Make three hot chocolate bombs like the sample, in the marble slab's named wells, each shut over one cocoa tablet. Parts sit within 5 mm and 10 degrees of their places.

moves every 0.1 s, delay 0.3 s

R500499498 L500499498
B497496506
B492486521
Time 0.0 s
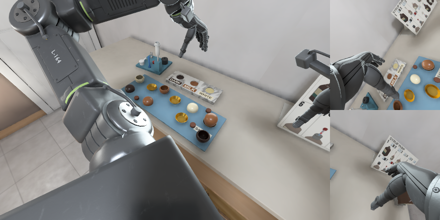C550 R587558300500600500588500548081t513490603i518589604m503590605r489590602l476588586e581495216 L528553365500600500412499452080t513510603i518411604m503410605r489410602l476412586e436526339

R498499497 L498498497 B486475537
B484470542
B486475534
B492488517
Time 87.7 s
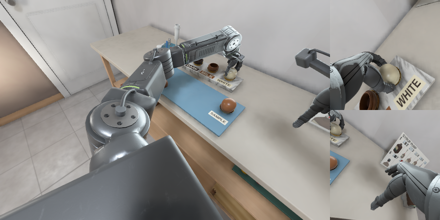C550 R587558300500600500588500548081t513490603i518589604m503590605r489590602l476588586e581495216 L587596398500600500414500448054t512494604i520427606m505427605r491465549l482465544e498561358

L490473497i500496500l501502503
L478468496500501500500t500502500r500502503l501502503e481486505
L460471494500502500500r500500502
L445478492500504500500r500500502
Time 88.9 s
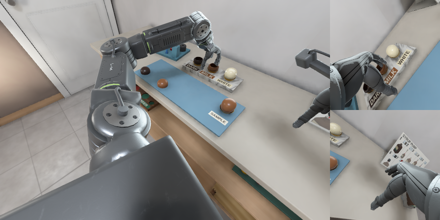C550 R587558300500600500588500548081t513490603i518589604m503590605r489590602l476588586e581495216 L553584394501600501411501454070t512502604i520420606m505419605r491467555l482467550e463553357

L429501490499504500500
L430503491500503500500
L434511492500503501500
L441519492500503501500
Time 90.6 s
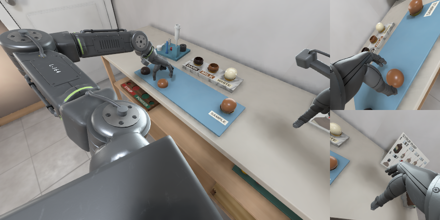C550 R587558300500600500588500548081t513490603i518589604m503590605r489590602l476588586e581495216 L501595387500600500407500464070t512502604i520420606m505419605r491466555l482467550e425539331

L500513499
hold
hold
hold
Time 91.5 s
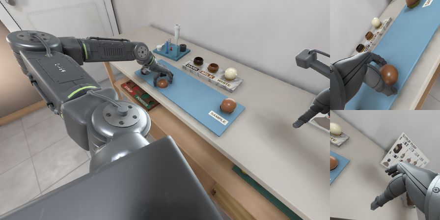C550 R587558301500600500588500548081t513490603i518589604m503590605r489590602l476588586e581495216 L501605387500600500407500464069t512501604i520420606m505419605r491466555l482467550e426540333

Lm500504500
Lt500499500
Lt501495500m500501500
L499499499t501492500i499503500m500502500r500500497l501500498
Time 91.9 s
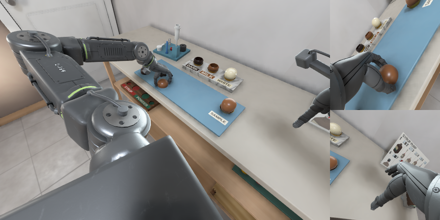C550 R587558301500600500588500548081t513490603i518589604m503590605r489590602l476588586e581495216 L501605387500600500407500464053t512495604i520429605m505429605r491466555l482467550e426540333

L499493499
L499483499t500492500i499505500m500504500
L500469499500499500500i500505500r500500498l500500498
L502458499500498499500
L511451502500497499500e503499503
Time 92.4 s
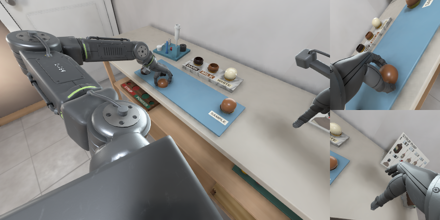C550 R587558301500600500588500548081t513490603i518589604m503590605r489590602l476588586e581495216 L501604387500600500407500464052t513493604i520429605m505429605r492466553l483467548e426540333

L522451507500497500500r500500498l500499498
L537460514500497500500
L548473519500496500500
L555485521500496500500
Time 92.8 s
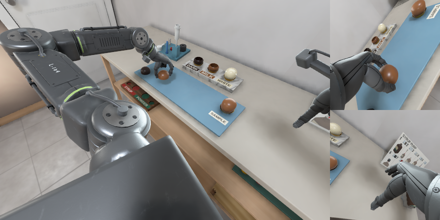C550 R587558300500600500588500548081t513490603i518589604m503590605r489590602l476588586e581495216 L503590388500600500408500461051t512494604i520430605m505430605r492466551l482467547e425538331

L558493522500496500500r500499499l500499499
L560497522501496499500
L560499522501496499500
L561499522501496499500
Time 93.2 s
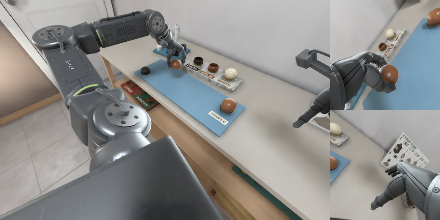C550 R587558300500600500588500548081t513490603i518589604m503590605r489590602l476588586e581495216 L518581395499600499409499458051t512494604i520430605m505430605r492466550l482466545e435541342

L561499522501496500500
L561499522501496500500
L560500522501496500500e569514515
L558501521501496500500e568508509
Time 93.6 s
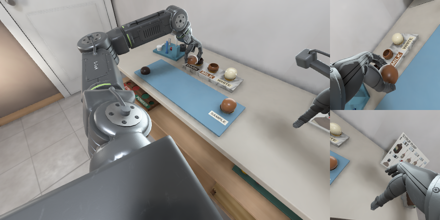C550 R587558300500600500588500548081t513490603i518589604m503590605r489590602l476588586e581495216 L538581403500600499411500454051t512494604i520430605m505430605r492465549l482465544e453549354

L555502520502497500500e565505503
L545505516502497500500
L534508512
L520506507
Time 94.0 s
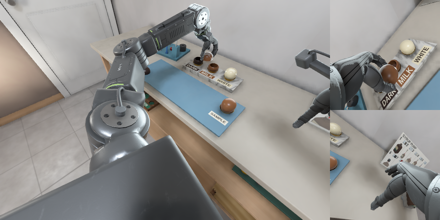C550 R587558300500600500588500548081t513490603i518589604m503590605r489590602l476588586e581495216 L558581411500600498414499450051t512494604i520430605m505430605r492465549l482465544e475555359

L509503503
hold
hold
hold
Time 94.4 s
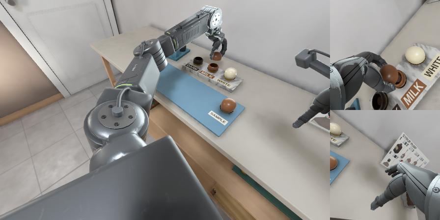C550 R587558300500600500588500548081t513490603i518589604m503590605r489590602l476588586e581495216 L569584415500600499415499448051t512494604i520430605m505430605r492465549l482465544e491556359

L500504498501500499500
L500509498
L500516498
L500520499
L500522499
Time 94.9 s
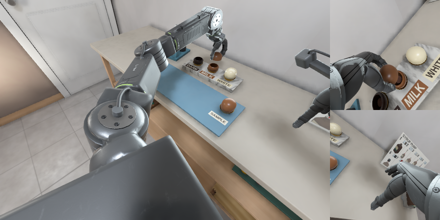C550 R587558300500600500588500548081t513490603i518589604m503590605r489590602l476588586e581495216 L570584415500600500415500448051t512494604i520430605m505430605r492465549l482465544e492556359

L500520499
L500516499
L499511499
L499506498
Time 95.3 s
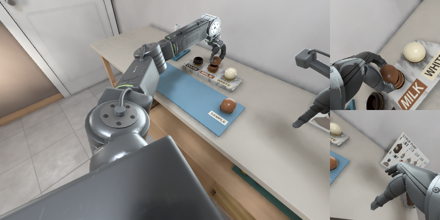C550 R587558300500600500588500548081t513490603i518589604m503590605r489590602l476588586e581495216 L570591415501600500415501448051t512494604i520430605m505430605r492465549l482465544e491559359

hold
hold
hold
hold
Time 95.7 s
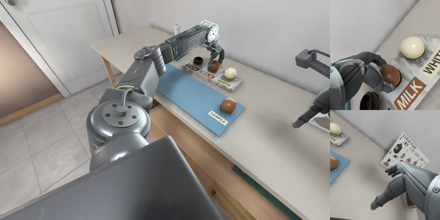C550 R587558300500600500588500548081t513490603i518589604m503590605r489590602l476588586e581495216 L570596415501600500415501448051t512494604i520430605m505430605r492465549l482465544e490560359

L500500499t500496500i500502500m500502500
Lt501500500i500501500m500501500
Lt500501500i500499500m500499500
Lt500501500i500498500m500498500
Lt500502500i500497500m500497500
L499498499t500503500i500497500m500497500
L499492498t500507500i500491500m500492500r500500502l500501502
L498485498r500501504l500501503
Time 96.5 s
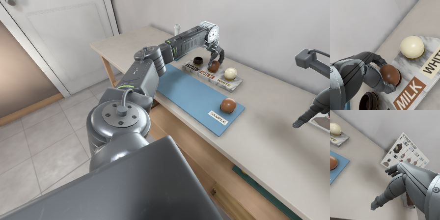C550 R587558300500600500588500548081t513490603i518589604m503590605r489590602l476588586e581495216 L570596415501600500415501448054t512496604i520429605m505428605r492465549l482465544e491561359

L491475498r500500503l500500503
L480468499500499500500t500501500m500498500r500500503l500500502
L463470499500498500500
L448477499500497500500r500501502l500500501
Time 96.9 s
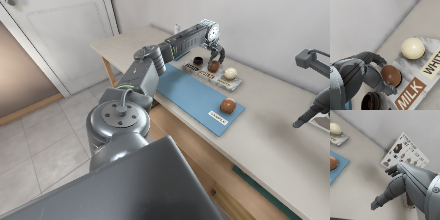C550 R587558300500600500588500548081t513490603i518589604m503590605r489590602l476588586e581495216 L570593415501600500415501448069t512502604i520420605m505421605r492466552l482466546e490560359

L438487498500497500500r500500502l500500501
L433494498500497500500
L432497498499497501500r500500501l501501502
L431499498499497501500
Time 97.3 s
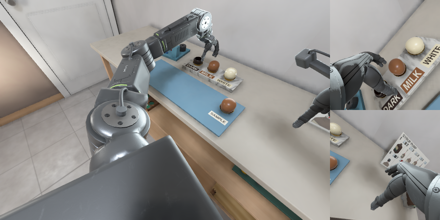C550 R587558300500600500588500548081t513490603i518589604m503590605r489590602l476588586e581495216 L557585415501600501416501446070t512502604i520419605m505420605r492466554l481466548e481557360

L431499498499497501500
L431499499500497500500
L431499499500496500500e453478477
L431499499499496500500e458480475
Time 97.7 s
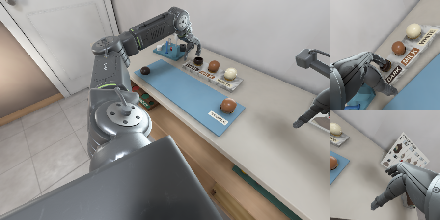C550 R587558300500600500588500548081t513490603i518589604m503590605r489590602l476588586e581495216 L535584415500600501418501443070t512502604i520419605m505420605r492466556l482467550e460552356

L431500499499496500500
L432500499499497500500
L432501499500497500500
L433504498500497500500
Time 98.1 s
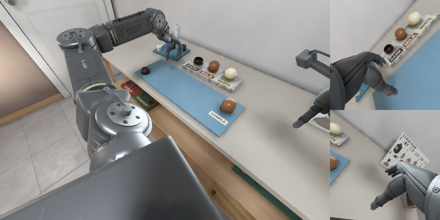C550 R587558300500600500588500548081t513490603i518589604m503590605r489590602l476588586e581495216 L511584415501600501421501439070t512502604i520419605m505420605r492466556l482467550e443544348

L437512499500497501500
L444520499500497501500
L460527499500497501500
L477528499
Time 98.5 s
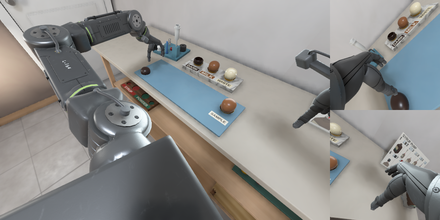C550 R587558300500600500588500548081t513490603i518589604m503590605r489590602l476588586e581495216 L489585415501600501423501436070t512502604i520419605m505420605r492466556l482467550e432539339

L489520499
L496510499500499500500
hold
hold
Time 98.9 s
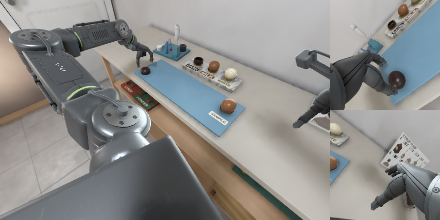C550 R588558300500600500588500548081t513490603i518589604m503590605r489590602l476588586e582495216 L476594415500600501425501434070t512502604i520419605m505420605r492466556l482467550e427540334

hold
L500507498
L501516498499500501500
L501520498
L500520499
